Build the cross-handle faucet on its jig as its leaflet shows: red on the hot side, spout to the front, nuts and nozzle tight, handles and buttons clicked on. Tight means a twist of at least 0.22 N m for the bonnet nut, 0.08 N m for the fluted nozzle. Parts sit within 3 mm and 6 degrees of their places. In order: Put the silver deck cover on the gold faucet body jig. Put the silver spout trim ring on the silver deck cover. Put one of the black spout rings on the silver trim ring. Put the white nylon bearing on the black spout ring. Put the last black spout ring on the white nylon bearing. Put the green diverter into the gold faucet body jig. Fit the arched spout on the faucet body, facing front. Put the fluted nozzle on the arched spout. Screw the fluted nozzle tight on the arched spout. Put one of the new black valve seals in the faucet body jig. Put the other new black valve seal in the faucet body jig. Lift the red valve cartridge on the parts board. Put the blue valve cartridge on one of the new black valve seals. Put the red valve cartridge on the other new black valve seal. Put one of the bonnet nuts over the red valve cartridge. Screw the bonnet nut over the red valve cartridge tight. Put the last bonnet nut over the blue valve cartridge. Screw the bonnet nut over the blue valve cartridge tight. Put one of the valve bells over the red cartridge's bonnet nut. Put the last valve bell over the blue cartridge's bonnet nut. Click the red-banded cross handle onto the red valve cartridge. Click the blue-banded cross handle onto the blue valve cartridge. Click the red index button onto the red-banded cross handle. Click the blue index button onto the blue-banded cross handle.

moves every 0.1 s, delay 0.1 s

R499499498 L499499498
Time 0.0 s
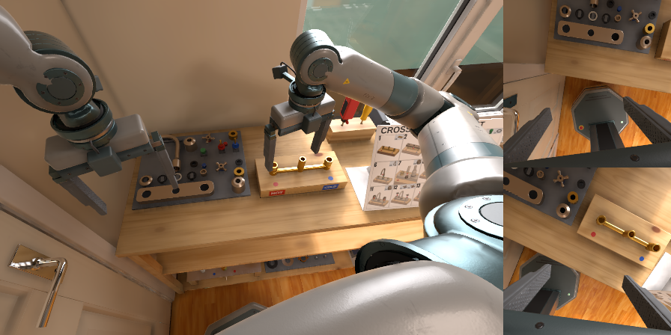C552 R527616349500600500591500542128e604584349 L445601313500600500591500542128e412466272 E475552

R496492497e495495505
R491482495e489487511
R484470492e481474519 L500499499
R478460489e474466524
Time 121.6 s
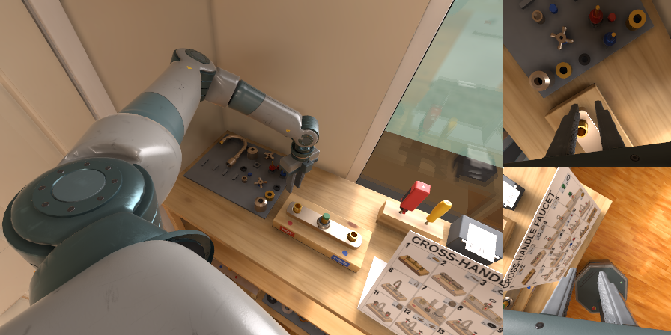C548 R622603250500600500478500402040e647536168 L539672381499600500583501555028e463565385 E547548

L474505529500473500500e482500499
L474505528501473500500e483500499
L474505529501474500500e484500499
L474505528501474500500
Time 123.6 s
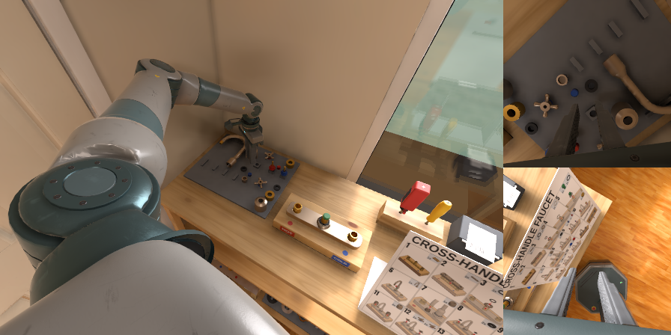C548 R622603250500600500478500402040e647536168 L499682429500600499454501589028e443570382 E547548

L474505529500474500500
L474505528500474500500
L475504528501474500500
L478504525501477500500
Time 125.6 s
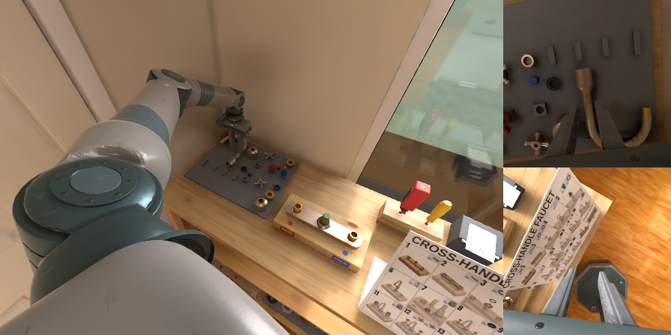C548 R622603250500600500478500402040e648536168 L485686446500600500415501552028e448575382 E547548

L499530497
L499530498
L500522498
L499514499
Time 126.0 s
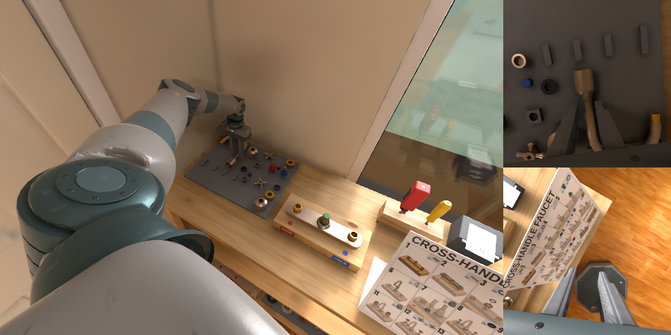C548 R622603250500600500478500402040e647536168 L484695446500600499415500552028e452581381 E547548

hold
hold
hold
L500499498501500500492
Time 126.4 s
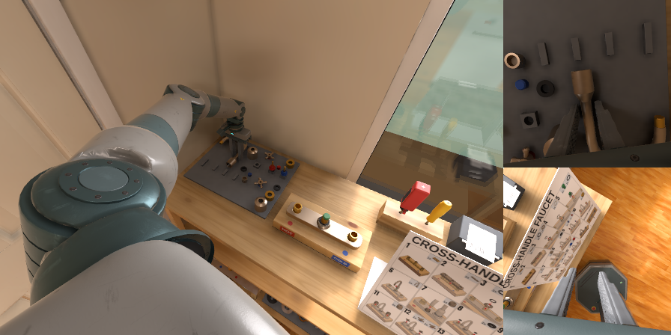C548 R622603250500600500478500402040e647536168 L484698446500600499415500552028e455585380 E547548

hold
hold
hold
hold
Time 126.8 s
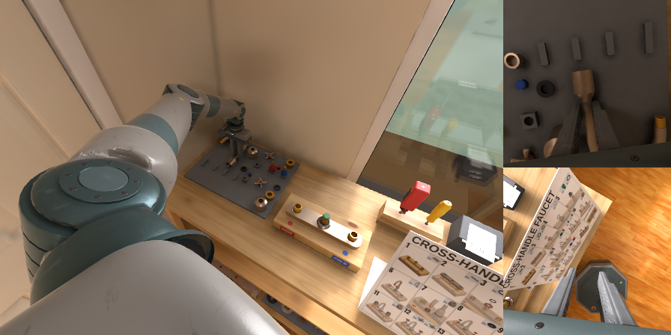C548 R622603250500600500478500402040e647536168 L484698446500600500415500552020e454584380 E547548

L500498499500500500487
hold
L500496499
L500487498
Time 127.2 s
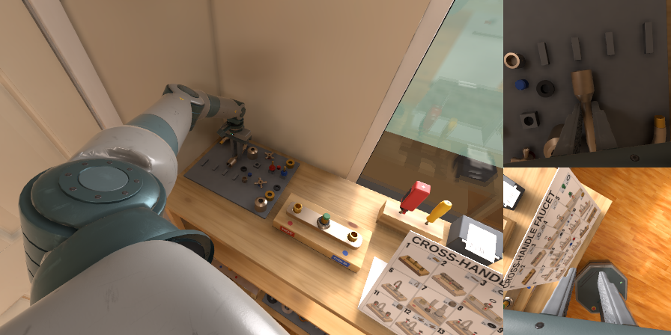C548 R622603250500600500478500402040e647536168 L484698446500600500415500552017e454584380 E547548

L500475498
L499461499
L499455498
L499463498
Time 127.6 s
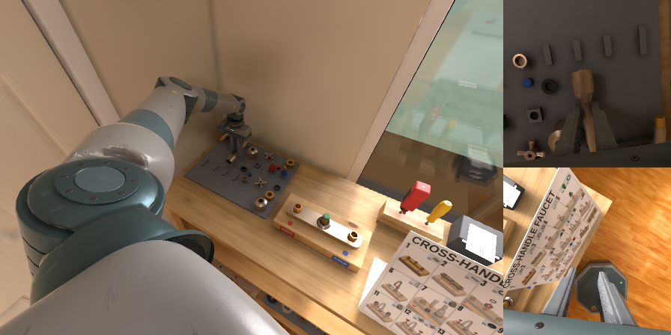C548 R622603250500600500478500402040e647536168 L484693445499600500415499552017e451580381 E547548

L500477498
hold
hold
hold
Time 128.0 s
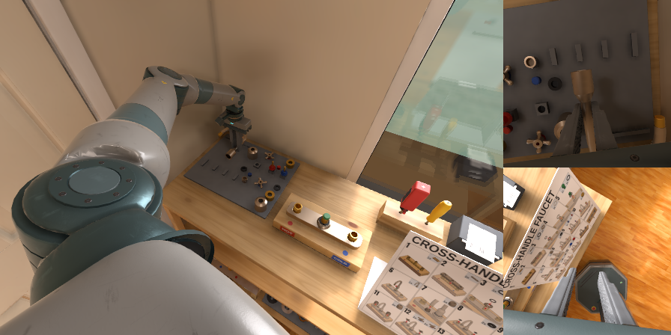C548 R622603250500600500478500402040e648536168 L485684446500600500415500552017e446574382 E547548

hold
L508488490501506500500
L516479481501512499500
L525476475502519498500
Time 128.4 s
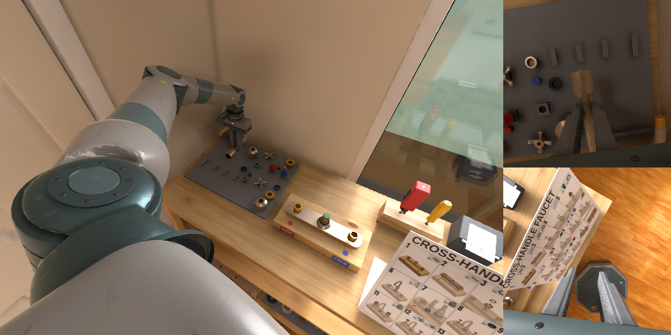C548 R622603250500600500478500402040e647536168 L485683444500600500416500555017e446573382 E547548

L528479473502523497500e488483501
L528485473502525497500e493488501
L528488474502526496500e495490501
L528489475502526496500
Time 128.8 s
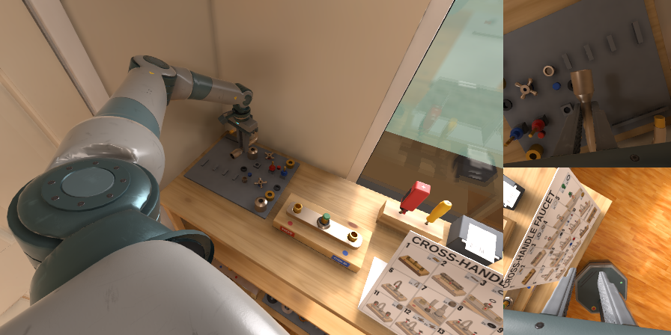C548 R622603250500600500478500402040e648536168 L494677437502600502432500573017e441568382 E547548

L528490474502526496500
L528489474502526496500
L528489474502526496500
L527490475502526496500
